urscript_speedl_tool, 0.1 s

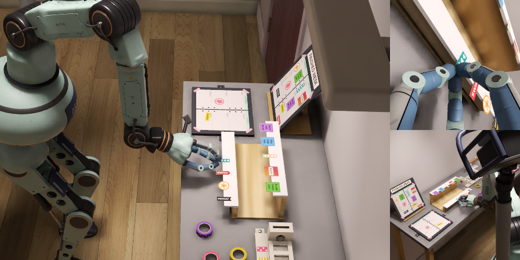R 108 1405 1293, 90 44 -1, 21 -44 -87, 1, tips 0 -8 147, 9 5 148, -7 4 148. Base. Camera 1467, 3 70 71, 100 -4 0

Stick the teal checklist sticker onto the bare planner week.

speedl(in_tool([0.024, 0.015, -0.020, 0.06, -0.10, 0.01]), a=5)
rq_move(255)
set_thumb([0.000, 0.000, 0.000])
set_index([0.000, 0.000, 0.000])
set_middle([0.000, 0.000, 0.000])
set_base([0.000, 0.000, 0.00])
